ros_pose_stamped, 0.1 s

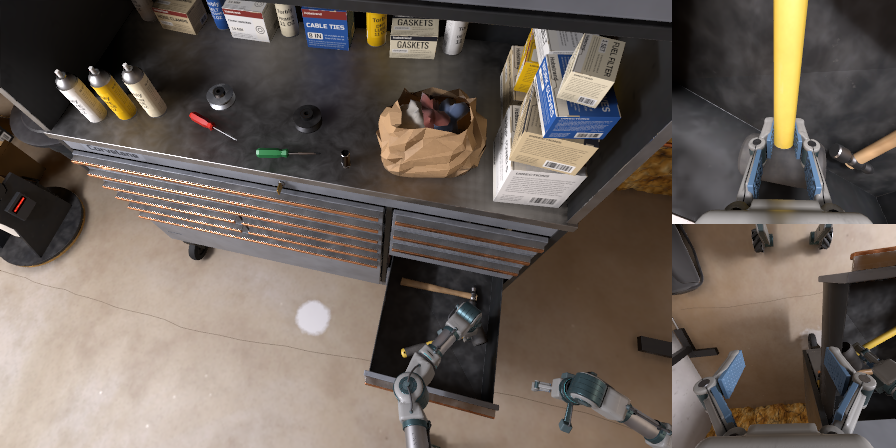R 519 -55 784, 0 0 -100, 0 100 0, 96. L 658 190 576, -9 -17 -98, 82 55 -17, 22. Base. Camera 301 443 2127, 38 21 -90, 32 -94 -8
right_pose: {position: {x: 0.5191, y: -0.0549, z: 0.7837}, orientation: {x: 0.000, y: -1.000, z: 0.001, w: 0.001}}
right_gripper: {position: 0.0960}
left_pose: {position: {x: 0.6575, y: 0.1901, z: 0.5765}, orientation: {x: 0.465, y: 0.880, z: -0.095, w: 0.001}}
left_gripper: {position: 0.0222}
base: {forward: 0.0000, left: 0.0000, turn_left: 0.000}

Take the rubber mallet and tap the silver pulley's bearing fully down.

right_pose: {position: {x: 0.5187, y: -0.0553, z: 0.7836}, orientation: {x: 0.000, y: -1.000, z: 0.001, w: 0.000}}
left_pose: {position: {x: 0.6571, y: 0.1902, z: 0.6376}, orientation: {x: 0.465, y: 0.880, z: -0.097, w: 0.001}}
left_gripper: {position: 0.0000}
